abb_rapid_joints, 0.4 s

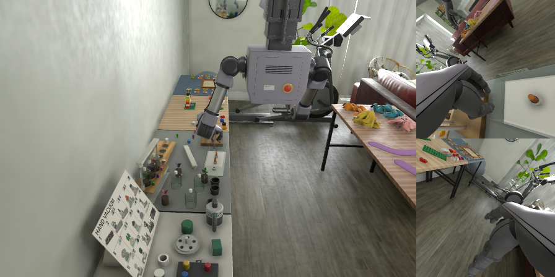R joints 23 -3 76 -3 -62 1, 619 -250 203, 0 0 -100, 100 0 0, 96, tips 15 -12 123, 26 105 124, 5 106 125, -16 106 122, -40 102 103. L joints -19 20 107 46 -58 -65, 346 293 97, 16 9 -98, -53 85 -1, 21, tips 15 -29 124, 22 -65 125, 5 -64 125, -11 -40 66, -27 -38 59. Torso joints 688. Base. Camera -1537 257 1092, 89 4 -46, 5 -100 1
T_ROB_R: MoveAbsJ [23.5,-2.7,75.8,-3.0,-62.3,0.8], vmax, fine, tool0;
T_ROB_R: g_MoveTo 96.0;
T_ROB_R: Set_thumb [15.0,-12.1,123.1];
T_ROB_R: Set_index [25.9,105.4,124.4];
T_ROB_R: Set_middle [5.0,106.3,125.3];
T_ROB_R: Set_ring [-16.1,106.2,121.7];
T_ROB_R: Set_little [-39.7,102.0,103.2];
T_ROB_L: MoveAbsJ [-19.2,19.5,107.2,46.0,-58.3,-64.7], vmax, fine, tool0;
T_ROB_L: g_MoveTo 20.5;
T_ROB_L: Set_thumb [14.6,-28.9,124.0];
T_ROB_L: Set_index [22.0,-64.6,124.9];
T_ROB_L: Set_middle [5.0,-64.3,124.8];
T_ROB_L: Set_ring [-11.3,-40.1,65.6];
T_ROB_L: Set_little [-27.1,-37.7,59.4];
Set_torso [688.4];
Set_base [0.0,0.0,0.0];

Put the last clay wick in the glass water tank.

T_ROB_R: MoveAbsJ [23.4,-2.6,75.9,-2.9,-62.3,0.8], vmax, fine, tool0;
T_ROB_L: MoveAbsJ [-4.7,19.9,91.3,55.9,-70.7,-89.9], vmax, fine, tool0;
T_ROB_L: g_MoveTo 20.3;
T_ROB_L: Set_thumb [14.6,-28.8,124.1];
T_ROB_L: Set_index [21.7,-64.7,124.9];
T_ROB_L: Set_middle [5.0,-64.4,124.8];
T_ROB_L: Set_ring [-11.4,-40.2,65.5];
T_ROB_L: Set_little [-27.6,-37.4,58.6];
